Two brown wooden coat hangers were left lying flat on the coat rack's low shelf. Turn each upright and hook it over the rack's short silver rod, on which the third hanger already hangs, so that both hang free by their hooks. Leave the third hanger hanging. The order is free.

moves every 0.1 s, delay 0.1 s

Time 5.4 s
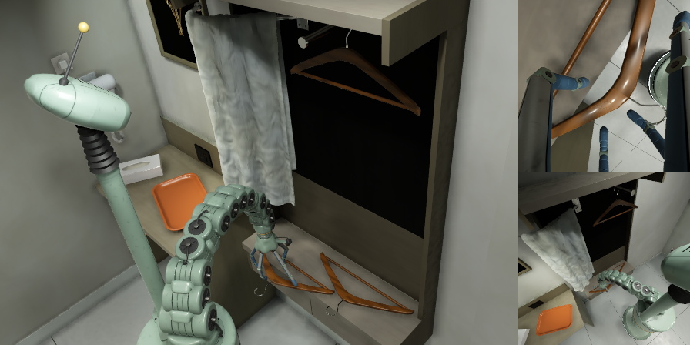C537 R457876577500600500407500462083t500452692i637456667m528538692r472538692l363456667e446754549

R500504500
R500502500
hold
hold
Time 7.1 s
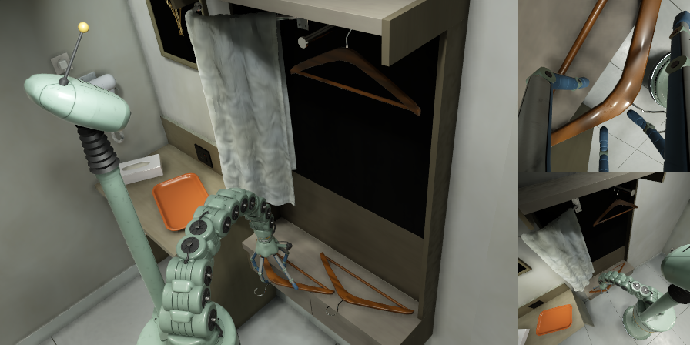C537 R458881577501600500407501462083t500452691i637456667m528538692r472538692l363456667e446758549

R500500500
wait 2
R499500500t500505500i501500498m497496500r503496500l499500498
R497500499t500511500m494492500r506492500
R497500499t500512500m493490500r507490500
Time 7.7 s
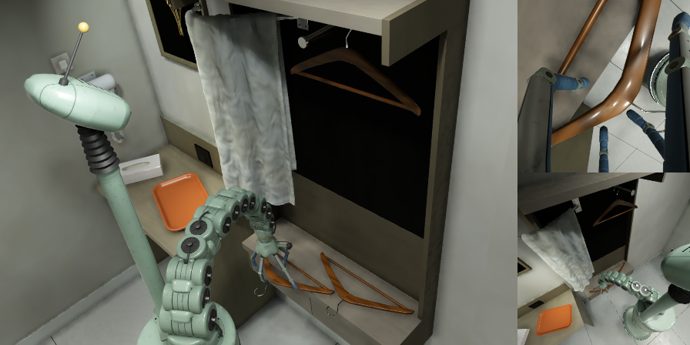C537 R457881577501600500407501462078t500454692i635456669m526536692r474536692l365456669e446758549

R497500499t500512500m493490500r507490500
Rt500512500m493490500r507490500
R498501500t500512500m493490500r507490500
R498500500t500512500m500499500r507490500
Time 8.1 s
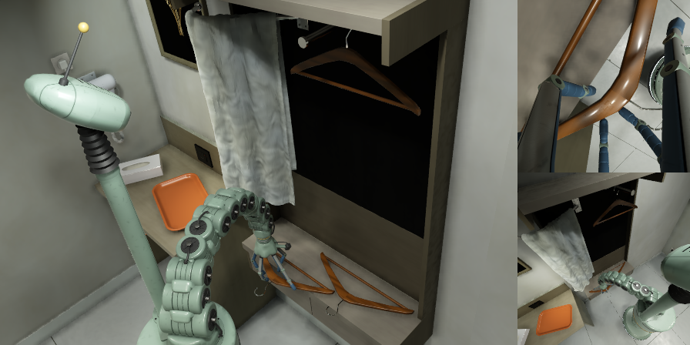C537 R456881576500600500407500462047t500471692i632457672m518525692r483524692l368457672e445758549

Rt500512500r507490500
R499500500t500504499i506498494m496495499r502497499l494498494
Rt500519491i503499497m486481493r510486492l497499497
R499500500t500533482i499500501m479470486r519474484l501500501
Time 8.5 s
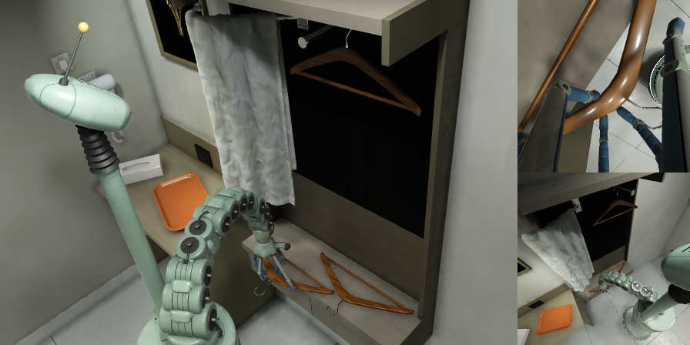C537 R456881576500600500407500462034t500479692i632457672m516521692r487518692l368457672e445758549

R499500500t500542477i495502504m477468483r522469481l505502504
Ri494502505m478470484r521471483l506502505
Ri493502505l507502505
Rt500538480i496501503m480472486r519473485l504501503
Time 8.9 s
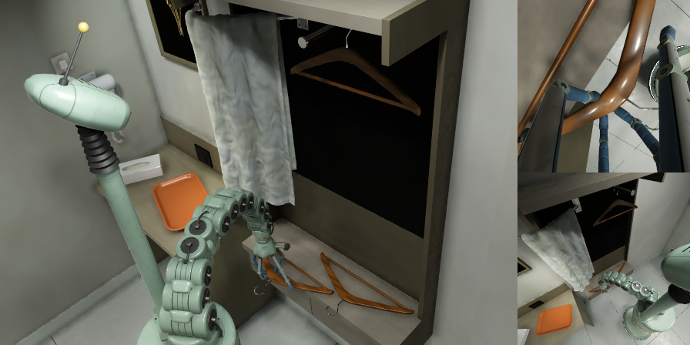C537 R455881576501600500407500462030t500480691i623460679m514519691r489516690l377460679e445758550

Rt500530486i496501503m484478490r514478489l504501503
Rt500529487i495501503m485479491r514479490l505501503
Rt500530487i498501501r513479490l502501501
Rt500530486r513479490
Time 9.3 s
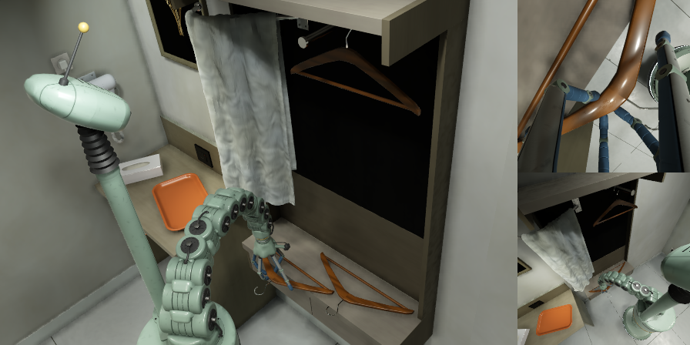C537 R455881576501600500407500462030t500479691i617462683m514519691r488516690l383462683e445758550

Ri497501502r513479490l503501502
Ri494502503r513478490l506502503
Ri495502503r513478490l505502503
Ri497501502r512478490l503501502
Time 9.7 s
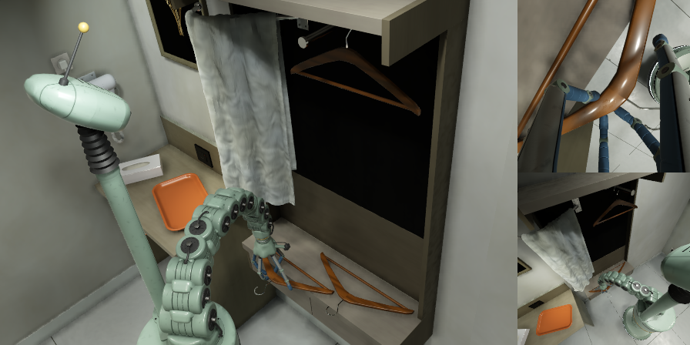C537 R455881576500600500407500462030t500479691i612463685m514519691r488516691l388463685e445758550

R499497500i495501502m485478490r512478490l505501502
R499491500i497501501m485478490r512478490l503501501
R500481499m485478490r512478490
R502470499500501500500i496501502m485478490r511478490l504501502
R504458492500506500500i495502502m485478490r511478490l505502502
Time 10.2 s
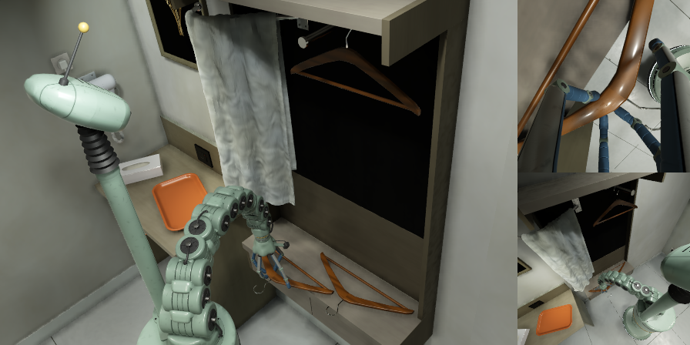C537 R455877576500600500407500462030t500479691i609465687m514519691r488516690l391465686e445754549

R506451478499514500500t500534483m483475488r513475488
R509449466499519500500t500538481i497501501m481472486r515472486l503501501
R511450460499522500500t500542478m479469484r517469484
R512451459500524500500m479469484r517469484
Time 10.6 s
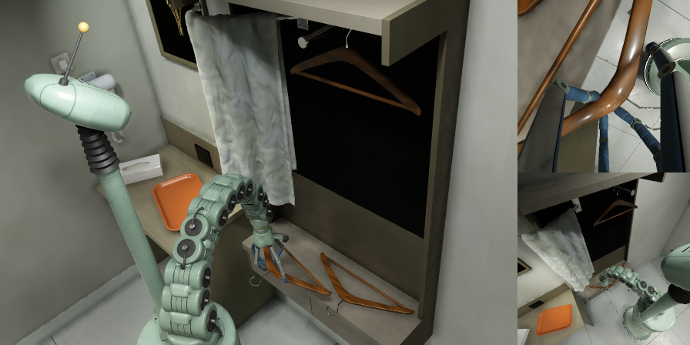C537 R457858568501600501402501478030t500479691i604466689m514519691r489516690l396466689e447735541

R513450459501525499500m479469484r516469484
R514448461502525499500t500541478m479469484r516469484
R516446465503525499500m479469484r516469484
R517445470505525499500m480469484r515469484
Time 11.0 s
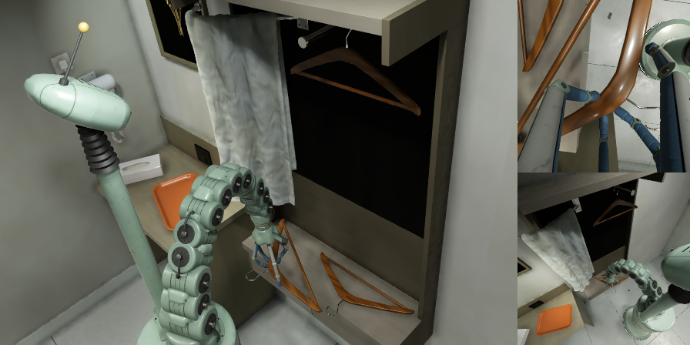C537 R463837552503600504401502513029t500479691i603467689m513519691r489515690l397467689e450714523

R518443475507525498500m480469484r515469485
R518442478509525497500m480469484r515469485
R519441482510525497500m480469484r514468485
R519441484512524497500m480469484r514468485
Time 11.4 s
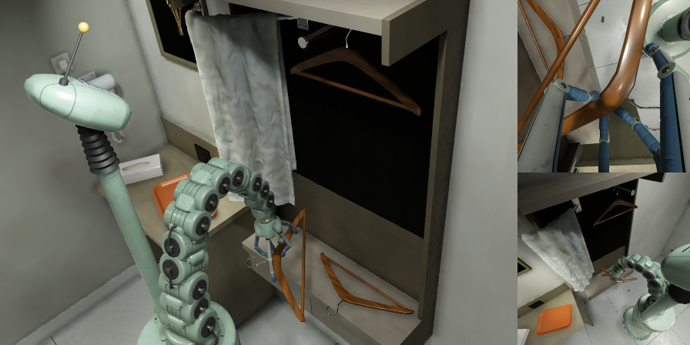C537 R470813541508599514412501547029t500479691i603467689m513519691r489515690l397467689e447695502

R519441485513524497500m480469484r514468485
R519441486515524498500m480469484r514468485
R519441488516524498500m480469484r514468485
R518442488517523498500m480469484r513468485
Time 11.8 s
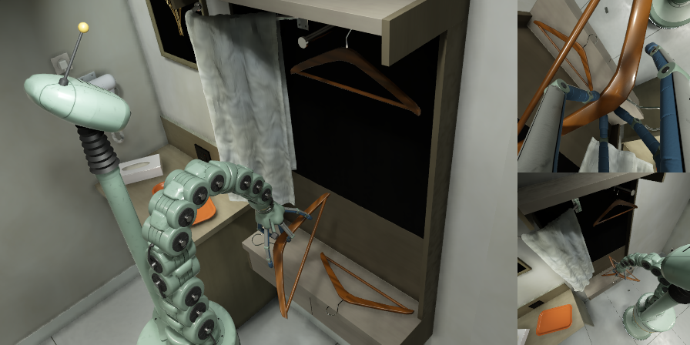C537 R479788535519594528434491574029t500479691i603467689m513519691r489515690l397467689e438681481

R517442488518522498500m481469484r513468485
R517443488518522499500m481469484r513468485
R517442487519522500500m481469484r513467485
R516443487520521500500m481469484r513467485e474491471
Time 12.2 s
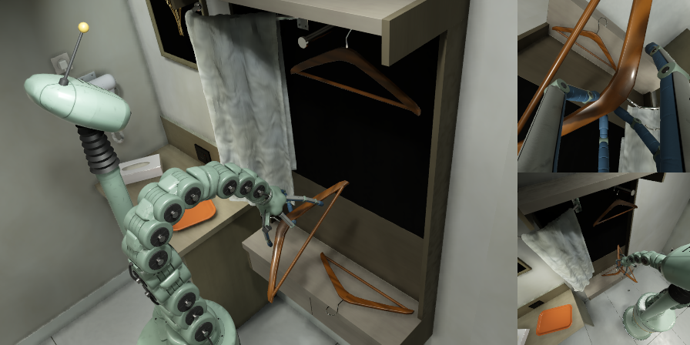C537 R487763531534584544460471587029t500479691i603467689m513519691r489515690l397467689e427674464

R516443487521520501500m481469484r513467485e474493473
R515443488522519501500m482469484r512467485e477495476
R515442488523518501500m482469485r512467485e479496477
R514442487523517502500m482469485r512467485
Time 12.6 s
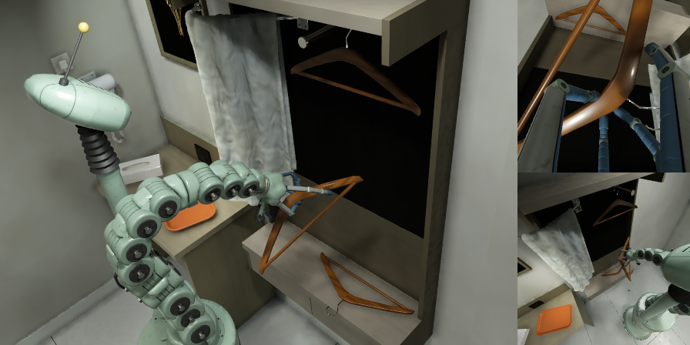C537 R494738526547569555486444582029t500479691i603467689m513519691r489515690l397467689e417671452

R514442488524516503500m482469485r512467485
R514442489525515503500m482469485r512467485
R514443488525514503500m482469485r512467485
R513443488526512503500m483469485r511467485
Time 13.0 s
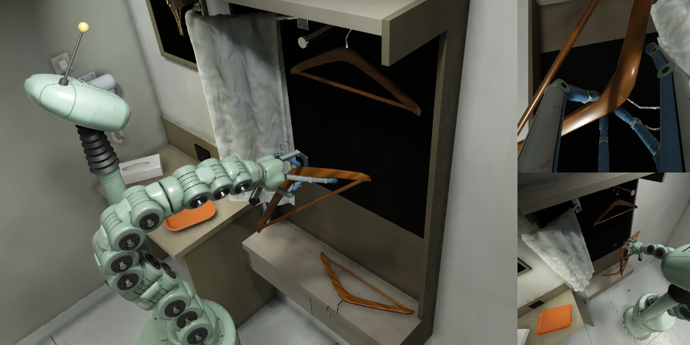C537 R501712522559550563506419558029t500479691i603467689m513519691r489515690l397467689e410669444

R512443488527511503500m483469485r511467485
R512443487528510504500m483469485r511467485
R512443488528509505500m483469485r511466485
R513445487527507505500m483469485r511466485
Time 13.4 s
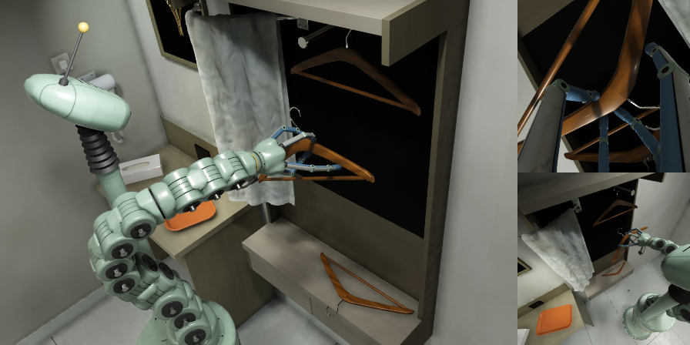C537 R507687517568527568518404521029t500479691i603467689m513519691r489515690l397467689e407669438

R512449488525505504500m484469485r511466485
R511454491521504503500m484469485r510466485
R508462495516502502500m484469485r510466485
R506473499511501501500m484469485r510466485
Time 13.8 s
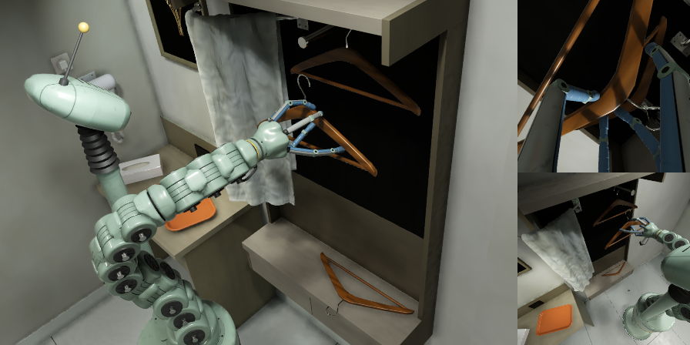C537 R512664512573508568525404484029t500479691i603467689m513519691r489515690l397467689e409668435

R504483500506500500500m484469485r510466485
R502490500503500499500m484469485r510466485
Rm485469485r510466485
Rm485469485r510466485
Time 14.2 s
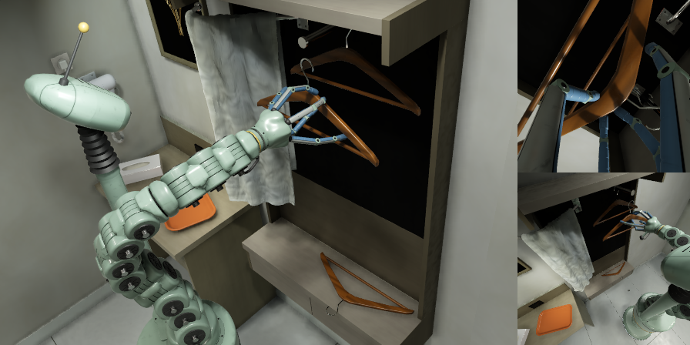C537 R514655512573501568526407474029t500479691i603467689m513519691r489515690l397467689e411667435

Rm485469485r509466485
R500500501m485469486r509466486
R500499500m485469486r509466486
R498497499499499500500m486469486r509466485
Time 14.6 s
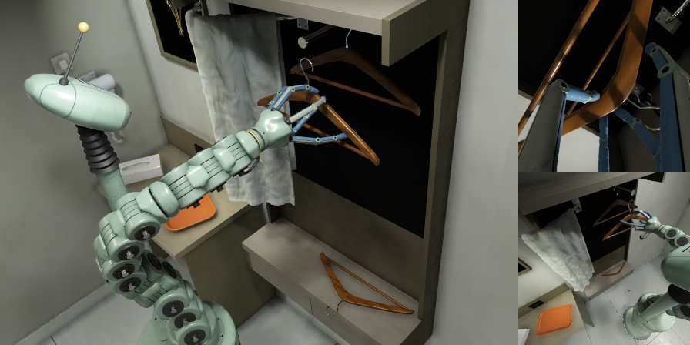C537 R514655512573501568525407474029t500479691i603467689m514519691r489515690l397467689e411667435

R496495497t499542478m486469486r509465485
R495492495498499499500m486469486r509465485
R495488495498498499500m486469486r509465485e496496503
R496485497m486469486r508465485e498494505
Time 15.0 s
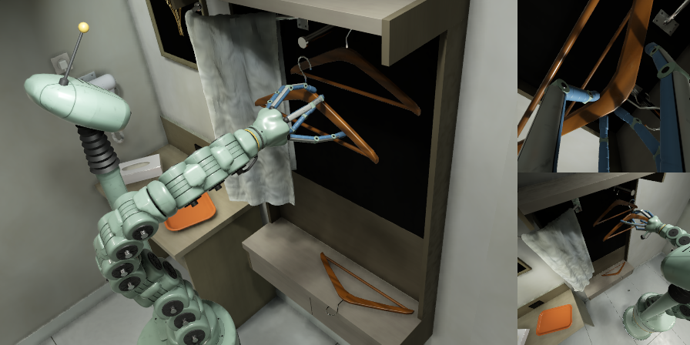C537 R513653511572502569525406476030t500479691i603467689m514519691r489515690l397467689e410666435

R498484499m486469486r508465485
R499482498500500499500m486469486r508465485
R499484499m487469486r508465485
R500483500m487470486r508465485
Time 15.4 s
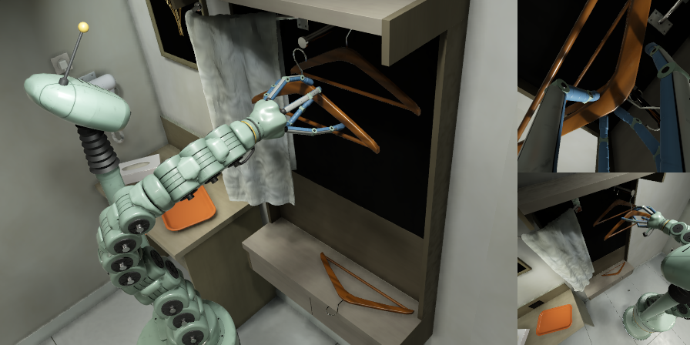C537 R512647510571502570525406478029t500479691i603467689m513518690r489515690l397467689e409663437

R502483501m488470487r507465485
R506488505m488470487r507465485
R508493508m488470487r507465485
R510495509m488470487r507465485
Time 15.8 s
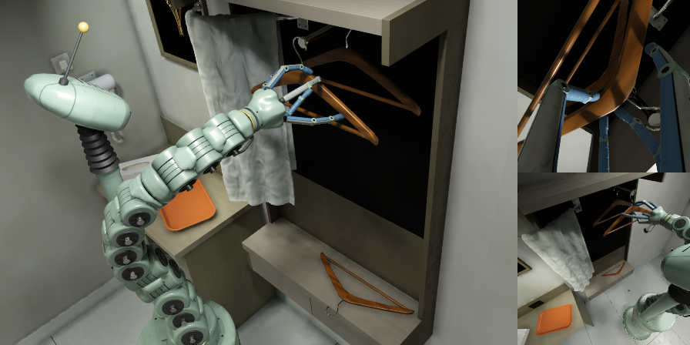C537 R512640510571503570525406478029t500479691i603467689m514519690r489515690l397467689e411661440

R511498510m488470487r507464485
R512501511m488470487r507464485
R513503511t499542477m488470487r507464485
R513503510t499542477m489470487r506464485
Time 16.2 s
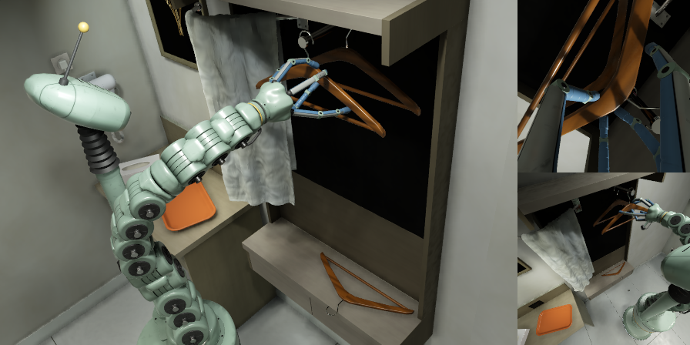C537 R517639515571502570524406478029t500479691i603467689m514519690r489515690l397467689e416660444

R512502510t499542477m489470487r506464485
R511501511t499542477m489470487r506464485
R511500511m489470487r506464485
R512500511m489470487r507464485
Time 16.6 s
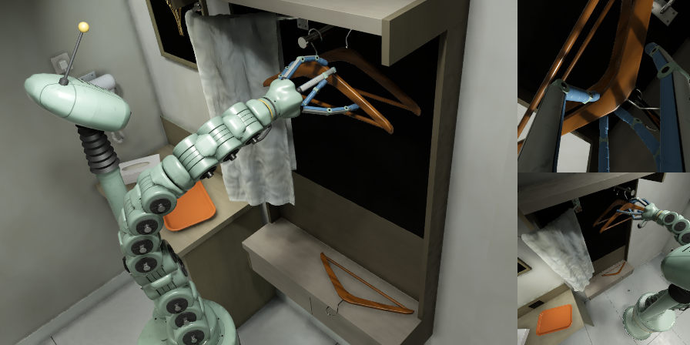C537 R522640519571502570525406478030t500479690i603467689m514519690r489516690l397467689e421660447

R513500511m489470487r507464485
R512500511m489470487r507464485
R512500510m489470487r507464485
R511500510m489470487r507464485
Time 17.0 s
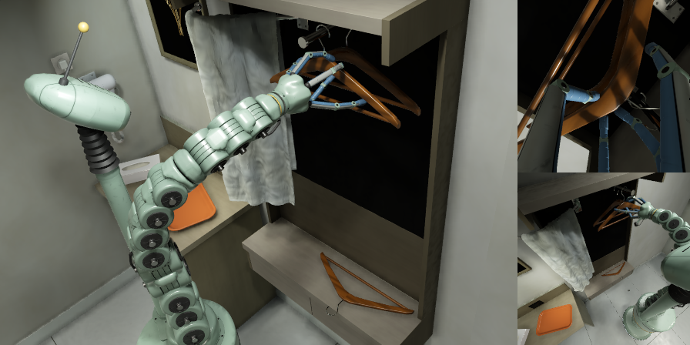C537 R528640524571502570525406478030t500479690i603467689m514519690r489516690l397467689e427660451

R510500509t499542477m489470487r507464485
R508501507t499542477m489470487r507464485
R506502505t499542477m489469487r507464485
R503502503t499542477m490469487r507464485
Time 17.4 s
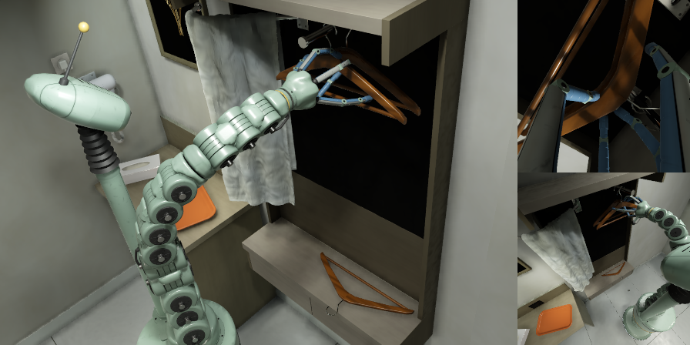C537 R532641528571503570525406478030t500480690i603467689m514519690r489516690l397467689e431661454

R502501502t499542477m490469487r507464485
Rt499542477m490469487r507464485
Rt499542477m490469487r507464485
Rt499542477m490469487r507464485
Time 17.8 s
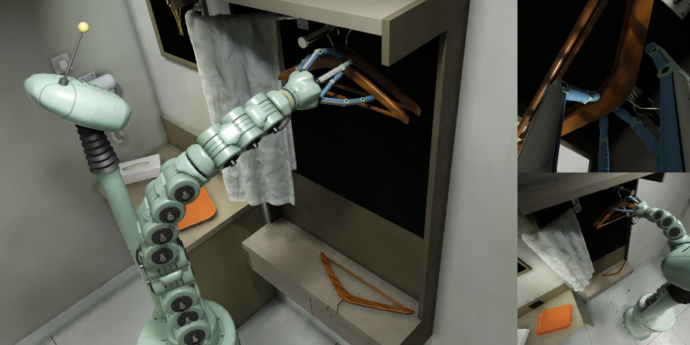C537 R533642529571502570524406478030t500479690i603467689m514519690r489516690l397467689e432661454

Rt499542477m490469487r507464485
Rt499542477m490469487r507464485
R500500500t500522491m494484495r506483494
R500501500t500499500m500500501r500500501
Rm501501500r499501500
R499502500t500499500
R499502499t500499499m501501499r499501499
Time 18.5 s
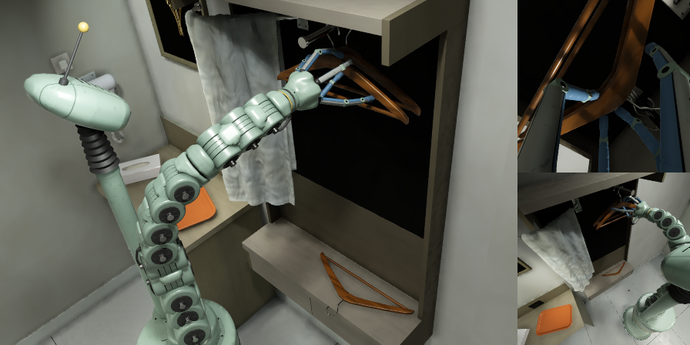C537 R533642528571502570524406478034t500477691i603467689m515520691r488517691l397467689e432661454

R498502498t500498500m501502500r499502500
R496501496t500491500i515495492m505507500r493509500l485495492
R493501494t500489501i520494489m507510500r492510501l480494489
R488504489500500502500i520494488m505506501l480494488
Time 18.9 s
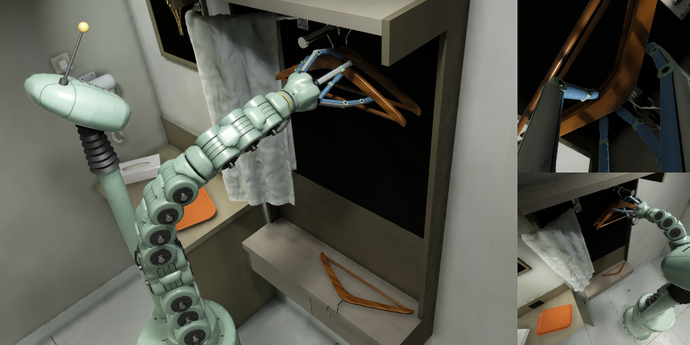C537 R532642528571502570524406478042t500473691i606466688m517523691r485520691l394466688e431661453

R483511482499500505500i518494487m501501500l482494487
R480523479499501511500i515495488l485495488
R480538480500502518500i511496491m499499500l489496491
R486552486499503524500
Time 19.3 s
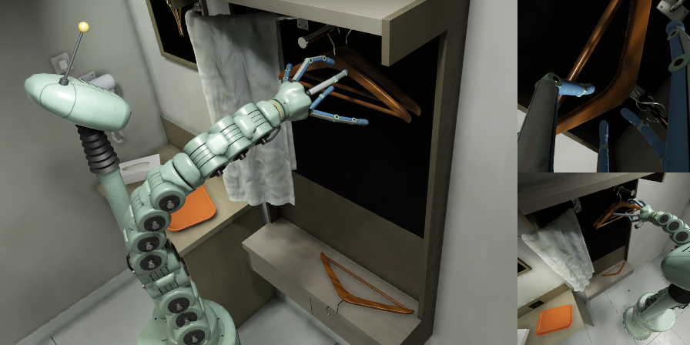C537 R525647521571507570531408478058t500465691i632457671m521529691r480528691l368457671e423661448

R492558491499504526500i502499498l498499498
R498558495500505526500e500501517
R502561499500505527500
R506561501500507527500
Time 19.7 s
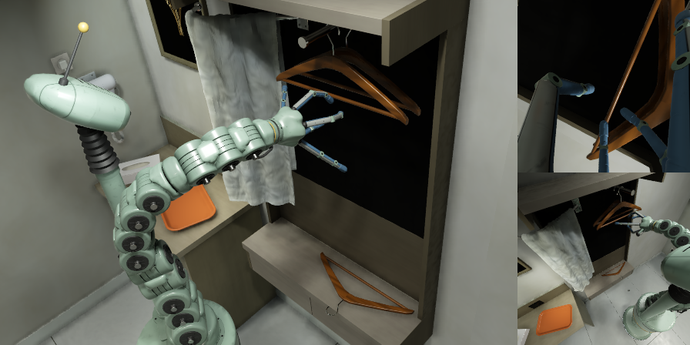C537 R521672516569531566559424474058t500465691i638455666m521529691r479528691l362455666e418662451

R507560502500508526500
R508558503500509525500
R510560505501511524500
R512560505501513524500
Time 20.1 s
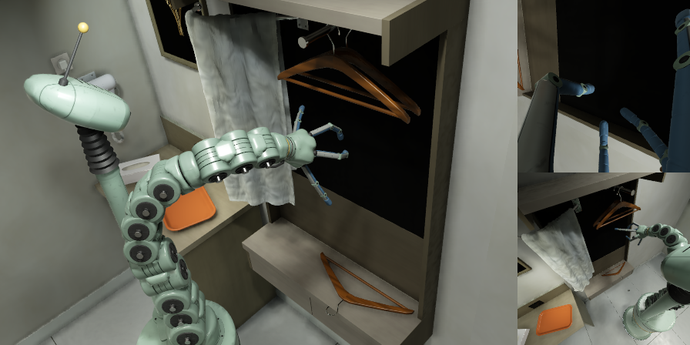C537 R523699517560554559579450465058t500465691i638455666m521529691r479528691l362455666e425663459

R511559506501514523500
R511558506500516522500
R510559507500517521500
R510559507501519520500
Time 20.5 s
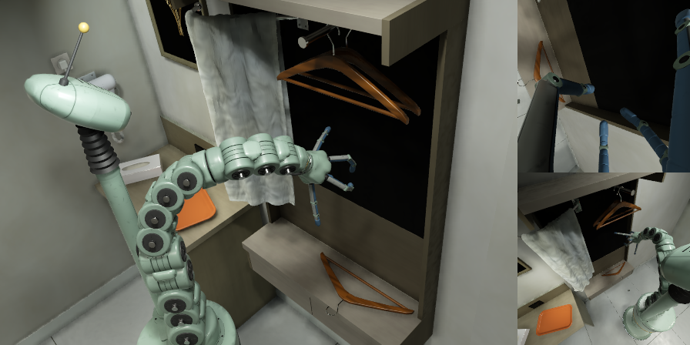C537 R527725518550572548582479447058t500465691i638455666m521529691r479528691l362455666e436668470

R510559506501520519500
R510560505500520518500
R510559505500521516500
R509560506500522515500
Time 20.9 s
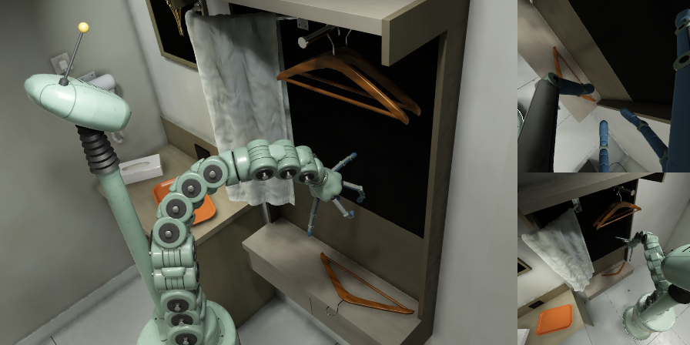C537 R531751520540584536566500425058t500465691i638455666m521529691r479528691l362455666e448677482

R508560506500522514500
R507560506500521513500
R507561505501521512500
R506562505501521511500
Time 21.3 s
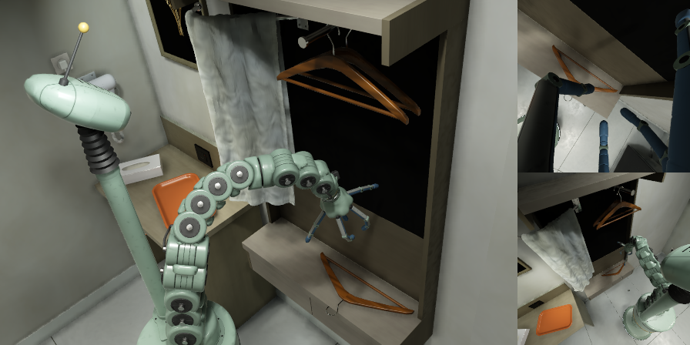C537 R534777522531592524538511408058t500465691i638455666m521529691r479528691l362455666e461690491

R505562505500521510500
R505562506500520510500
R505561508501520509500
R504562508500519508500
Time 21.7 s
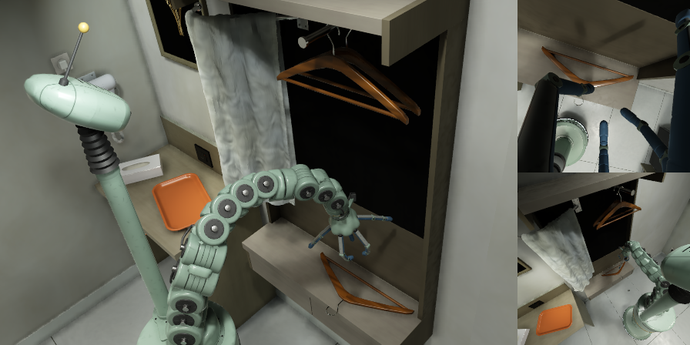C537 R535803524521596516507515401058t500465691i638455666m521529691r479528691l362455666e473706496

R502561510500518508500
R501561510499516508500
R501560511499515507500
R499560511498514506500
